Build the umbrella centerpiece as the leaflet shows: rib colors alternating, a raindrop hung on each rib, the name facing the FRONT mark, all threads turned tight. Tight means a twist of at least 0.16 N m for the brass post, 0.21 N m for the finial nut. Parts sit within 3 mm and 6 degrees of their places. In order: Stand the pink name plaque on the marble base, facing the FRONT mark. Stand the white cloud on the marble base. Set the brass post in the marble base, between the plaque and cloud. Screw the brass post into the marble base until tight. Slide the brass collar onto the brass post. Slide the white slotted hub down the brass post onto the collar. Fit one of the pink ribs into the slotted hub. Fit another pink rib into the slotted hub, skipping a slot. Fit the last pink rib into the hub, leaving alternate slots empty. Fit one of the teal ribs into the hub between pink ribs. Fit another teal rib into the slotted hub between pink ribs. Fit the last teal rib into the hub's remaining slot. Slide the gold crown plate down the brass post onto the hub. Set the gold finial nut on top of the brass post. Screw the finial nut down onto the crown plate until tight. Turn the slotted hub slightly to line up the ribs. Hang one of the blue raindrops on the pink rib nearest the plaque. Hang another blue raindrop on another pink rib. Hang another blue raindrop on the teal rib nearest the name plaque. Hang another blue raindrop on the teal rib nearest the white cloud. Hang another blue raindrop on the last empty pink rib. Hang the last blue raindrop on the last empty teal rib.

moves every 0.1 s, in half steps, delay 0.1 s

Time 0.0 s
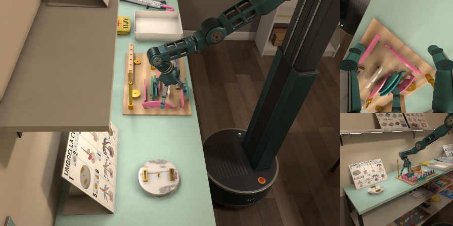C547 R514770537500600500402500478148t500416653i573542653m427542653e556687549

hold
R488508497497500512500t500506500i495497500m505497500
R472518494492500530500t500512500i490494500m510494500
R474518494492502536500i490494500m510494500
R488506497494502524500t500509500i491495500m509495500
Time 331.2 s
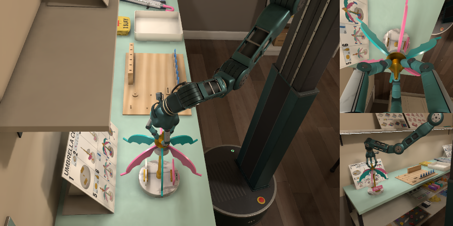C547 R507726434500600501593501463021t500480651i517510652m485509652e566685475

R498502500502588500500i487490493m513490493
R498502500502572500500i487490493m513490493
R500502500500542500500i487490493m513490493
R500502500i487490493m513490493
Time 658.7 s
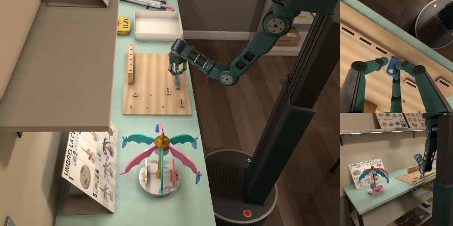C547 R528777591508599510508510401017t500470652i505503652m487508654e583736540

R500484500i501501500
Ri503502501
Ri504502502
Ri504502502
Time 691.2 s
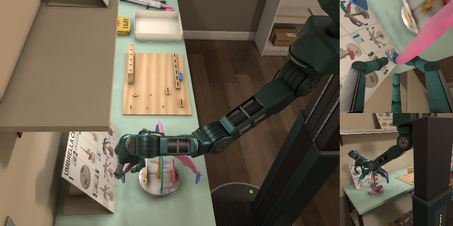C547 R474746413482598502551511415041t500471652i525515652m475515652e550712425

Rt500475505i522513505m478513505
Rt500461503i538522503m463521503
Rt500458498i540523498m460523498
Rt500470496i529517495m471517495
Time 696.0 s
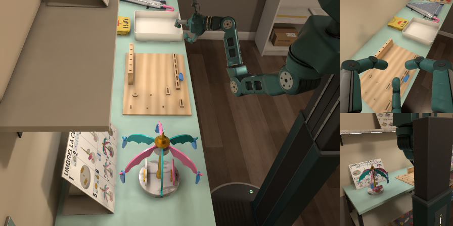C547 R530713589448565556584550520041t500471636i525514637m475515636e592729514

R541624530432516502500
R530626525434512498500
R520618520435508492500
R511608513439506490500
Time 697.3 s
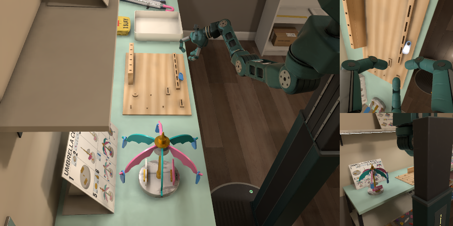C547 R539754595458591496587539469041t500471636i525514637m475515636e596713528

R500498500
Re500518500
Re500522502
Re500528502
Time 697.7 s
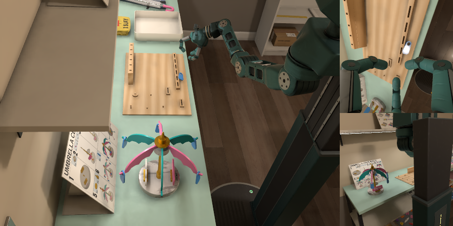C547 R539754595458591496587539469041t500471636i525514637m475515636e596715528

R500496500e500524502
Re500526504
Re498528504
Re499528506
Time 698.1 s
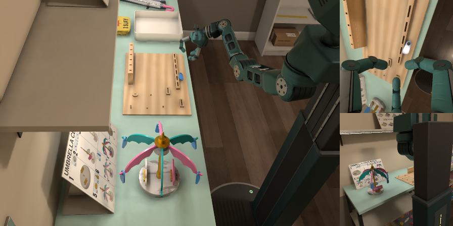C547 R539753595458591496587539469041t500471636i525514637m475515636e596721529

Re499530506
Re499530508
Re499530508
Re499528508
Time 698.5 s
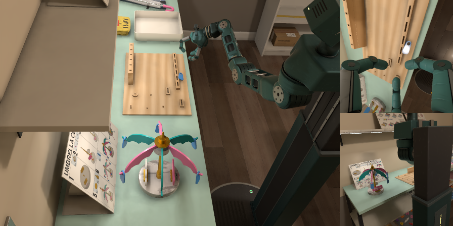C547 R539753595458591496587539469041t500471636i525514637m475515636e596727530

Re497526508
Re497526508
Re497524510
Re497522508
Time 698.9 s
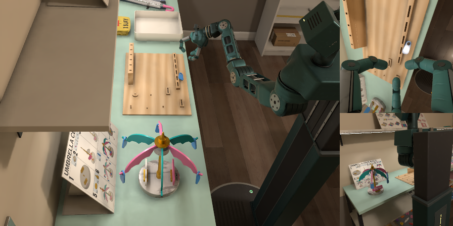C547 R539753595458591496587539469041t500471636i525514637m475515636e595732532

R500500500e499520508
Re499518508
Re499518506
R500500500e499514506
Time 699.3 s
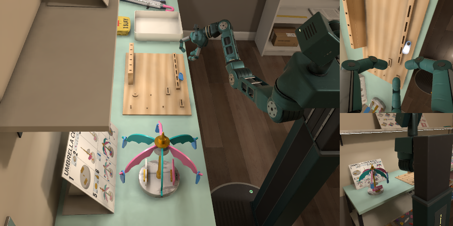C547 R539754595458591496587539469041t500471636i525514637m475515636e595737534

Re498512504
hold
Re500508502
hold
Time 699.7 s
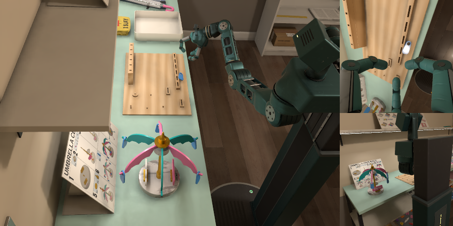C547 R539753595458591496587539469041t500471636i525514637m475515636e594739535

hold
hold
R500502500
hold
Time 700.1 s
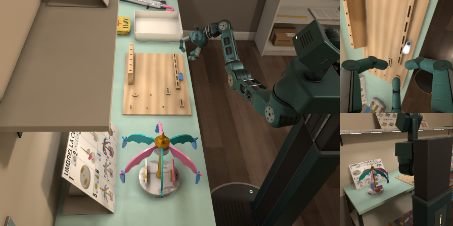C547 R539753595458591496587539469041t500471636i525514637m475515636e594739536

hold
hold
R500496500
R500482500e500484500
R500464500e500468500
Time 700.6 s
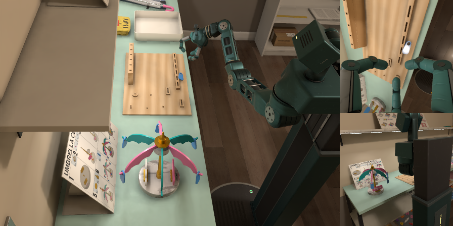C547 R539753595458591496587539469041t500471636i525514637m475515636e594739536

R500448500e500454500
R500450498e500456500
R500458498e500460500
R500464500e500464498
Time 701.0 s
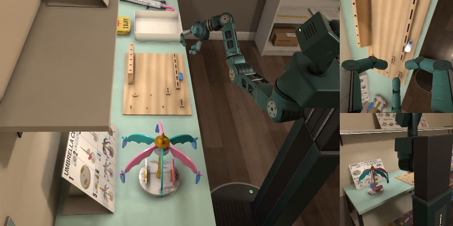C547 R539743595458591496587539469041t500471636i525514637m475515636e594731536

R500472500e502468498
R500484500e502480496
hold
hold
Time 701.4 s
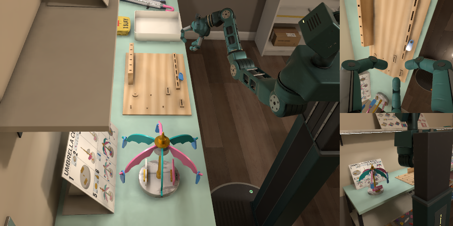C547 R539739595458591496587539469041t500471636i525514637m475515636e594725536

hold
hold
R500512500498504500500t500501500i499499499m501500500
R500530500498506500500i499500500
R500562498496510500500
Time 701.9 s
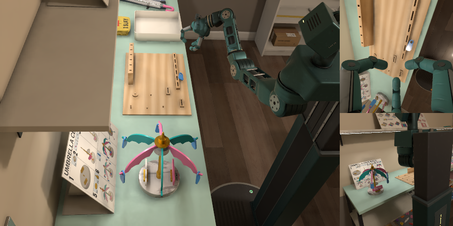C547 R539739595458591496586539468041t500471636i525514637m475515636e594725535

R500586498492516501500
R500612498490520499500
R500620498490522499500
R500618496490522499500
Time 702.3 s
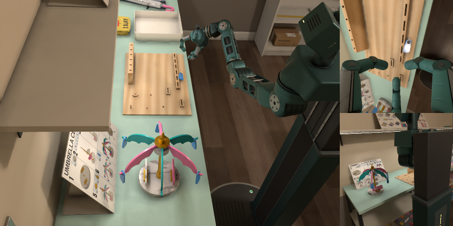C547 R539756595457590496583537457040t500472636i524514637m475514636e595736531

R500602498492520501500
R500574500494514501500
R502546500498508500500
R500520500500504500500
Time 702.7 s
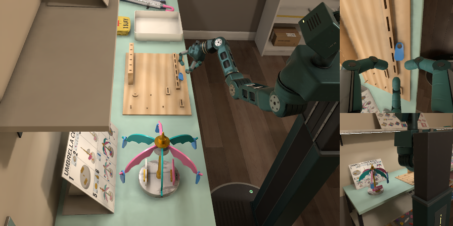C547 R539777594457590496576534445040t500472636i524514637m475514636e596745525

hold
hold
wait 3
R502500498
hold
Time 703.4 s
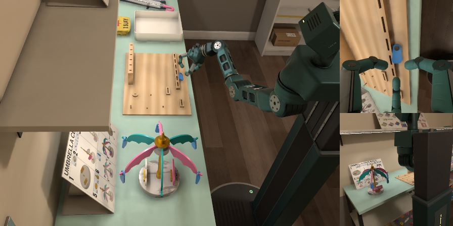C547 R539779594457590497575534443040t500472636i524514637m475514636e596746524

hold
hold
R492520499500498500500
R482542500
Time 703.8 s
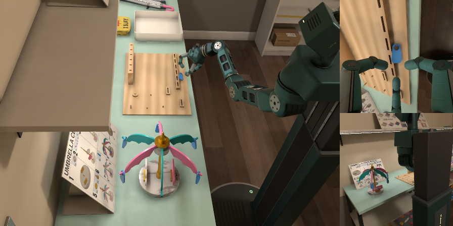C547 R539780594457590497575534443040t500472636i524514637m475514636e596747524

R476554498500498498500
R476550498
R482534498
R492518499
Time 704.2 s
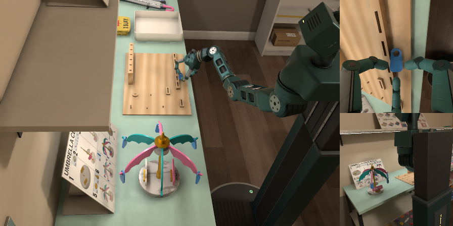C547 R534790594458591496576533444040t500472636i524514637m475514636e594746524

R496508500
hold
hold
Rt500502500i499499501m502499500
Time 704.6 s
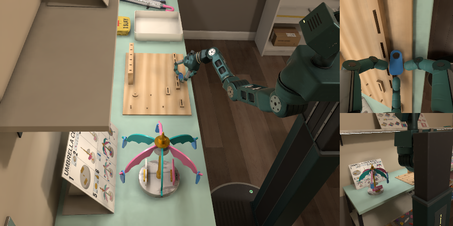C547 R534791594458591496576533444039t500472636i523513636m475514636e593746524

Rt500504500i497498501m504498500
R498506498t500504500m504498500
Rt500504500i496498501m504498500
Rt500503500i496498501m504498500
Rt500503500m504498500
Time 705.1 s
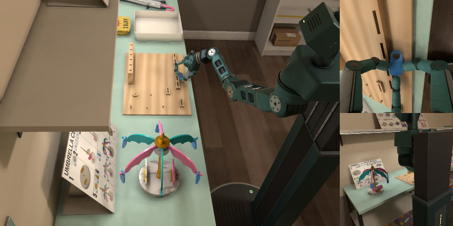C547 R534791594458591497576533444031t500476636i520511636m479512636e593746524

Rt500498500i496498501m501500500
R498504498t500500499i499499500m502499499
Rt500502498i496498498m505497497
hold
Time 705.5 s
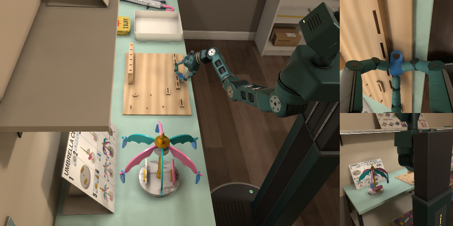C547 R534791594458591497576533444028t500476637i517510636m480512637e593746524

Rt500504498i496498498
Rt500504499i498499500
hold
Rt500504499m503498499
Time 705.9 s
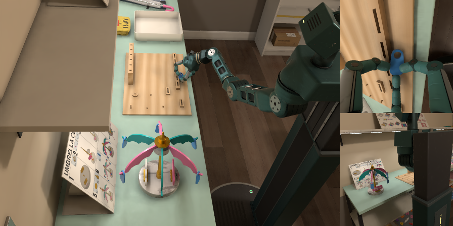C547 R533791594458591496576533444023t500477636i514508634m483510636e593746524

Rm504498499
Rt500504498
Rt500504498i499499501m504497498
hold
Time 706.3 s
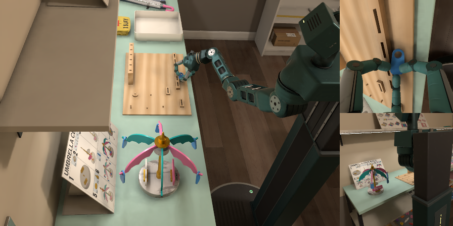C547 R533791594458590496576533444021t500478636i514508634m483510636e593746524

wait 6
R500496500
R500490500t500505498i501500502m504496498
R500484500i500499501m503497498
R500478500i498499499m502499500
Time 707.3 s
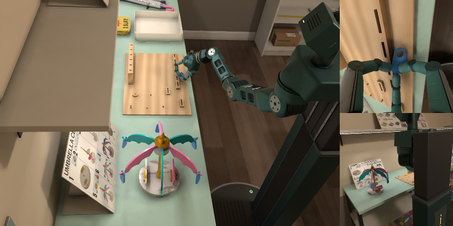C547 R533790594458591496576533444016t500482635i513507635m486508635e593746524

R500470500i497498498m502499500
R500464500t500502502i497498501m502499502
R500462500t500503502m502499502
R500466500t500503502i498499502m502499502
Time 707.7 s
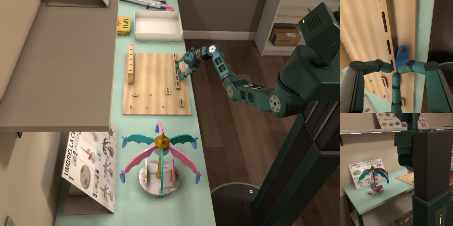C547 R533785594458590496576533444011t500484635i510506635m489507635e593746524

R500480500t500504501i496498501m503498501
Rt500505500i496498500m504498500
Rt500505500i495497500m504497500
R500500500t500502502m504498500
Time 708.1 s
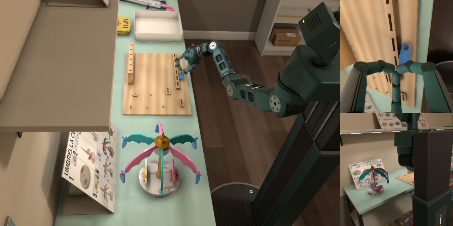C547 R533780594458590496576533444003t500488637i507504637m491505637e593745525

Rt500502502
hold
Rt500502501
Rt500502502
hold
hold
Rt500502502
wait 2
Rt500502501
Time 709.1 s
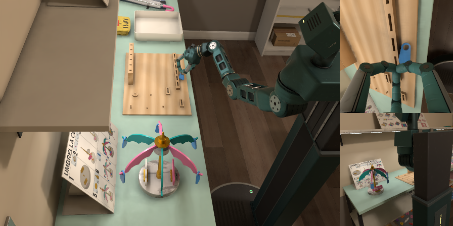C547 R533781594458590496576533444000t500492643i507504639m492504639e593745525

Rt500502501
Rt500502501
R500500500502500500500t500505503
R502502502508500497500
R505504506516500495500
R507508511527500491500t500503501
R509512513533500489500t500503500
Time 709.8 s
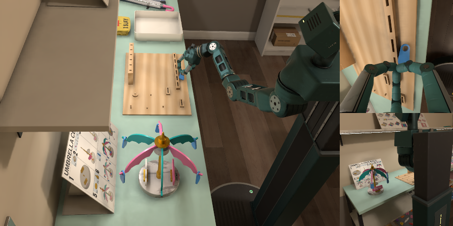C547 R534781595459591501577535446000t500494647i508505640m492505639e593746523

R511512509529500489500
R507506507520500494500
R502502504510500497500
Rt500503498
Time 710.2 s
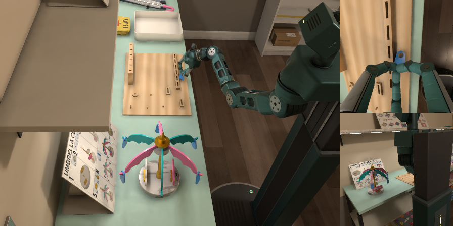C547 R536783597465592519579540453000t500495649i508505640m492505639e593753518

hold
hold
hold
R502506498495500490500
R504514498490500483500
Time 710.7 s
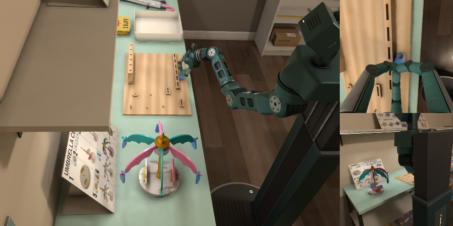C547 R536783598466592520579540454000t500495648i508505640m492505639e593753518

R504520498486500475500
R506522497486500475500
R504518500490500483500
R504516500
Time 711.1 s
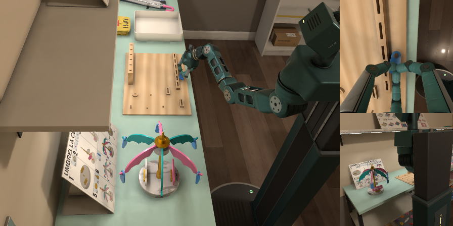C547 R537787597479597512584524451000t500495648i508505640m492505639e589747522

R504512500
R504512498
R501512490
R502510478t500507495
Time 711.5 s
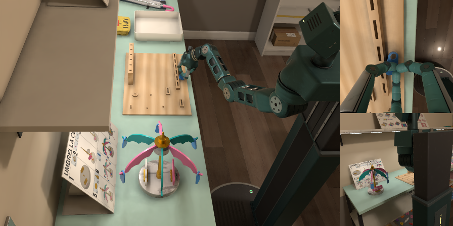C547 R538789597482598511585521451000t500495648i508505640m492505639e589746522

R501510466
R500508460t500508494
R498506460t500508494
R501502462t500506496
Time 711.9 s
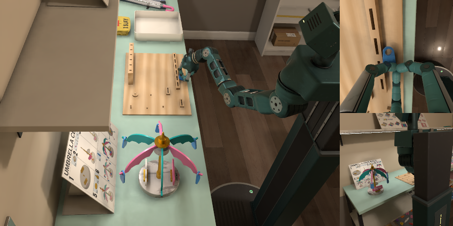C547 R538790591482598511585521451000t500496647i508505640m492505639e590752518

R503500464t500503499
R503500464t500502500
R501500464
R501500462
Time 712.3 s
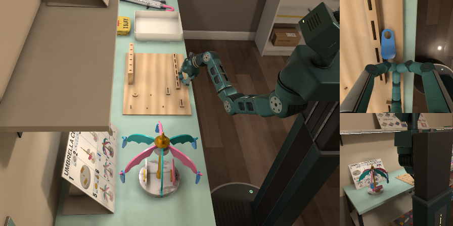C547 R539790584482598511585521451000t500495648i508505640m492505639e591758512

R503500464
R503500464
R503500464
R503500464
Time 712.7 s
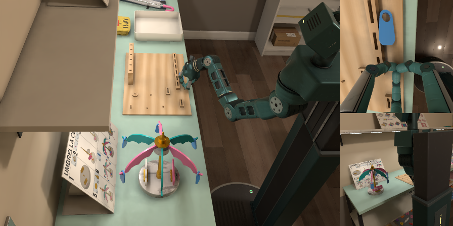C547 R539790576482598511585521451000t500495648i508505640m492505639e592762507

R503500464
R501502464
R499500466
R497500468
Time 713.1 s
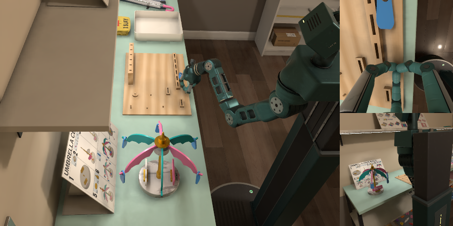C547 R540790569482598511585521451000t500495648i508505640m492505639e593766502

R494494476
R493486485
R493464493
R498446498
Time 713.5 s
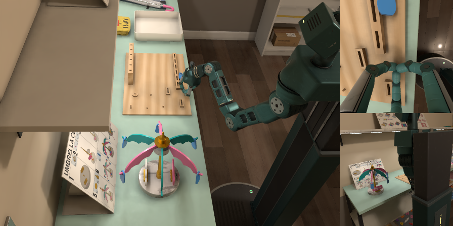C547 R539789564482598510585521451000t500495648i508505640m492505639e593768499

R500442500
R500456500
R500476500
hold
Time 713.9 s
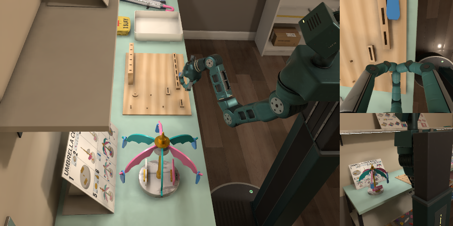C547 R538779564482598511585521451000t500495648i508505640m492505639e590765503

R500498500
hold
R500500502
R499502516500500498500
R497506534498500496500
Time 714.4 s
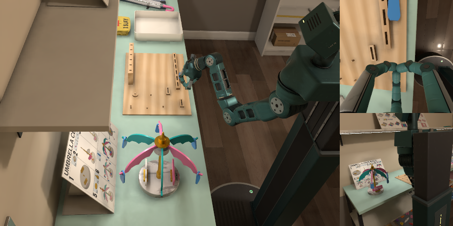C547 R538778564482598510585520451000t500495648i508505640m492505639e590764503

R494508561498500496500
R492512583497500494500
R491512597497500494500
R491512599497500494500
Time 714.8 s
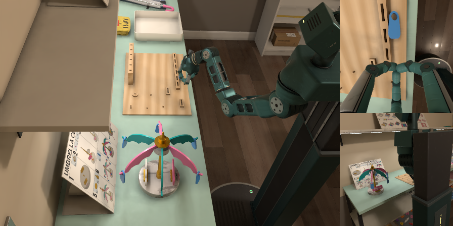C547 R537780577486599508585516451000t500495648i508505640m492505639e588758510

R492510593497500494500
R492510585497500494500
R492508571500500496500
R495506555500500498500
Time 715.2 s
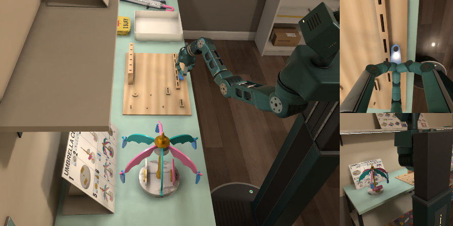C547 R535782595491599504586510450000t500495648i508505640m492505639e584741524

R497504534
R499500514502500500500
R500500504
hold
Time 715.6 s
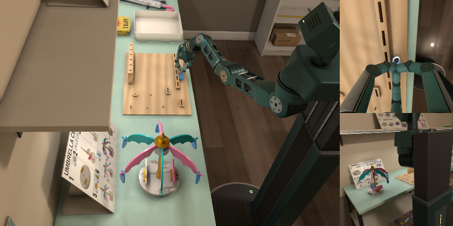C547 R535783601492600504586510450000t500495648i508505640m492505639e583728530

R498500500
hold
hold
R502506500506500497500
R502516500513502493500
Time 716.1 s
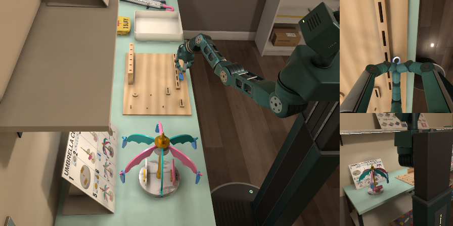C547 R535783602492600505586510450000t500495648i508505640m492505639e583728530

R502524498519502488500
R502528498521500488500
R504526498515500491500
R504520500508500495500
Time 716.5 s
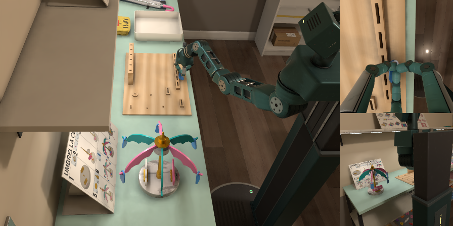C547 R535788602499598518587510451000t500495648i508505640m492505639e582737525

R504512504
R507510505
R509510509t500505497
R511510511t500506495
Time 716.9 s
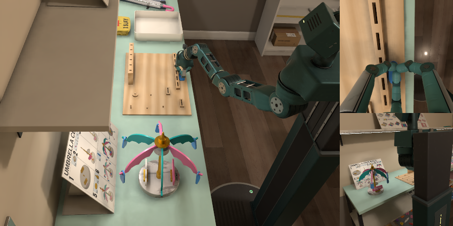C547 R536790602500598520587510451000t500495648i508505640m492505639e582739524

R511510513t500506495
R510510517t500507495
R508510517t500509494
R506510518t500511493
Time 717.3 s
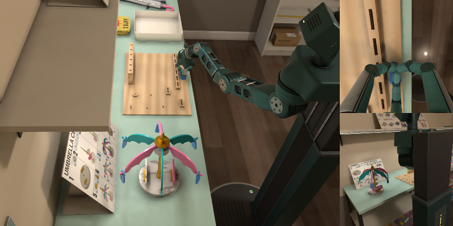C547 R538790605500598520587510451000t500496646i508505639m492505639e583736526

R503510514t500512492
Rt500513491
Rt500514490
Rt500515490
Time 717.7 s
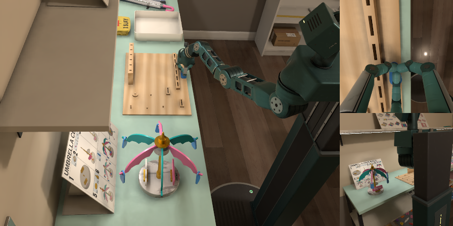C547 R538790608500598520587510451000t500497646i509505639m491505639e582731528

Rt500516489
Rt500516489
R502506496
R501502490t500516489
R501502484
R500502480t500507496
